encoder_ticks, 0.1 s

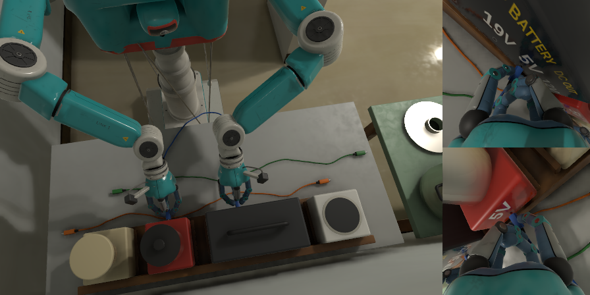R joints 104 24 -111 78 62 -49 -83, 634 -46 65, 66 1 -75, -75 0 -66, 0, tips 0 15 98, 11 0 124, 0 -15 77, -10 0 123. L joints 91 41 -95 88 -130 58 88, 635 143 65, 66 2 -75, 75 4 66, 0, tips 0 -15 99, 12 0 124, 0 15 76, -9 0 123. Torso joints 362. Base. Camera 744 79 840, -33 6 -94, 16 99 1
3235,2315,780,2931,2751,1488,1101,0,0,15,98,11,0,124,0,-15,77,-10,0,123,3078,2509,969,3052,570,2710,3049,0,0,-15,99,12,0,124,0,15,76,-9,0,123,362,0,0,2048

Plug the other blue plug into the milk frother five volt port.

3230,2310,779,2916,2752,1494,1094,0,0,24,86,-1,0,118,0,-17,79,3,0,117,3075,2503,969,3040,568,2705,3046,0,0,-24,85,-2,0,117,0,17,80,4,0,116,362,0,0,2048
